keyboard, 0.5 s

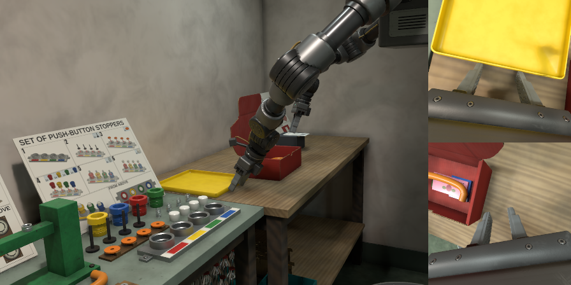R 328 283 1736, -35 93 -9, 1 10 99, 30. L 59 402 1348, -45 85 28, 52 0 85, 60. Base. Camera 1160, -1 18 98, 100 5 0

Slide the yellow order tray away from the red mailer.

L> a63 r7 w38 i1 j1
